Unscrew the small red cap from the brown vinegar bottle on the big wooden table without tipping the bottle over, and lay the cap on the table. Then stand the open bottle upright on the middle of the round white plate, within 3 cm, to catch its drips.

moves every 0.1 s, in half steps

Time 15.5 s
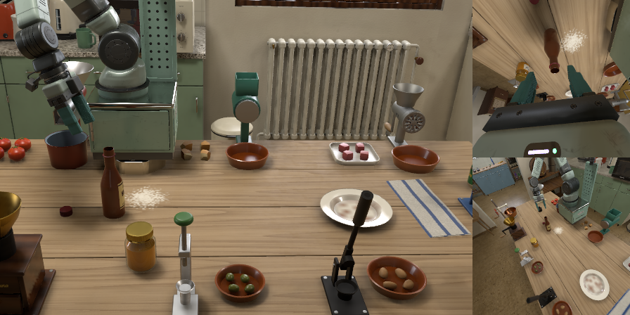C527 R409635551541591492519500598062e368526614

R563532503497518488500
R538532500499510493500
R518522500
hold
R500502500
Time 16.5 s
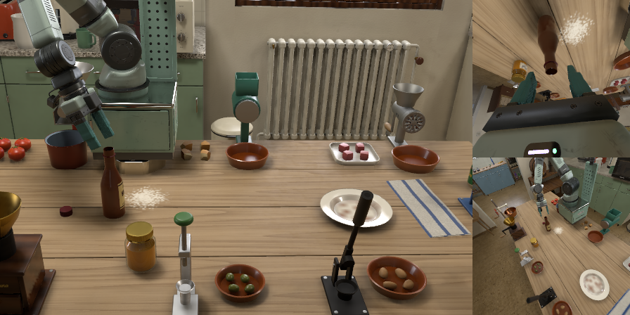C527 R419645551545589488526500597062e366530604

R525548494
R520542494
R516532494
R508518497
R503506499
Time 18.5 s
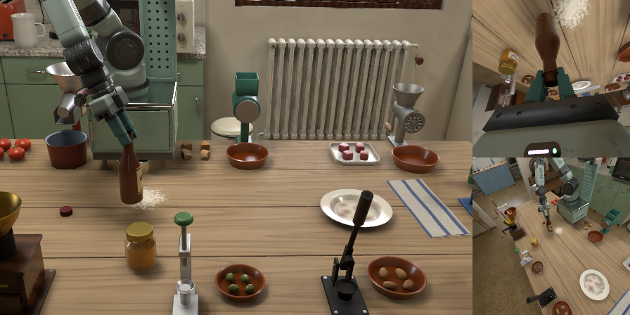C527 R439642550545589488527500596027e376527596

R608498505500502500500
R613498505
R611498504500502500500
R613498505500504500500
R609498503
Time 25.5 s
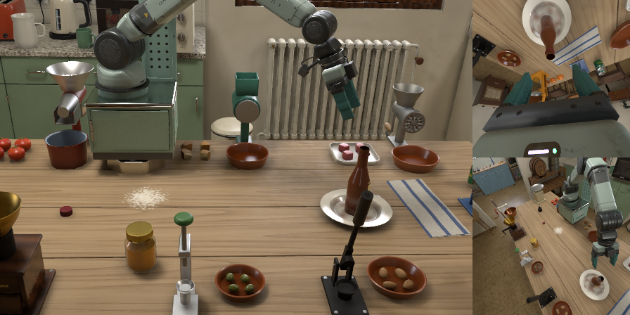C527 R579624562543589482538500593080e484544605

done
